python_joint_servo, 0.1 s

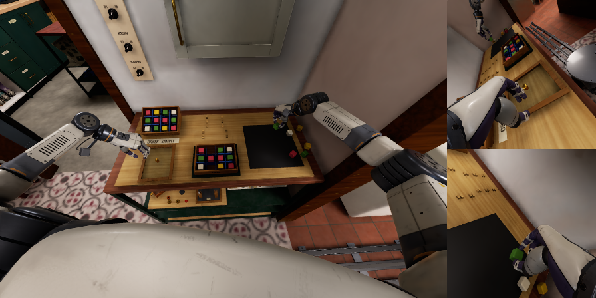R joints 67 29 -73 64 71 -49 -4, 710 -146 99, 1 0 -100, 81 58 0, 12, tips 15 27 124, 15 64 125, 6 44 68, -10 41 60, -21 40 54. L joints -6 69 -2 89 106 -72 -81, 412 459 70, 0 0 -100, -32 95 0, 25, tips 14 -27 124, 24 -67 125, 7 -67 126, -10 -40 66, -21 -39 60. Torso joints 782. Base. Camera 121 14 643, 57 11 -81, 20 -98 0
right.servo_j([1.162, 0.506, -1.272, 1.112, 1.248, -0.847, -0.070])
right.gripper.move(0.012)
right.move_thumb(0.015, 0.027, 0.124)
right.move_index(0.015, 0.064, 0.125)
right.move_middle(0.006, 0.044, 0.068)
right.move_ring(-0.010, 0.041, 0.060)
right.move_little(-0.021, 0.040, 0.054)
left.servo_j([-0.106, 1.204, -0.035, 1.550, 1.849, -1.263, -1.405])
left.gripper.move(0.025)
left.move_thumb(0.014, -0.027, 0.124)
left.move_index(0.024, -0.067, 0.125)
left.move_middle(0.007, -0.067, 0.126)
left.move_ring(-0.010, -0.040, 0.066)
left.move_little(-0.021, -0.039, 0.060)
torso.move(0.782)
base.move(0.000, 0.000, 0.000)

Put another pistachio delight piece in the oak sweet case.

right.servo_j([1.158, 0.526, -1.304, 1.263, 1.303, -0.871, -0.134])
right.gripper.move(0.000)
right.move_thumb(0.016, 0.032, 0.123)
right.move_index(0.016, 0.060, 0.124)
right.move_middle(0.006, 0.044, 0.067)
left.servo_j([-0.105, 1.205, -0.034, 1.551, 1.850, -1.263, -1.404])
left.gripper.move(0.026)
left.move_thumb(0.015, -0.027, 0.124)
left.move_index(0.024, -0.068, 0.125)
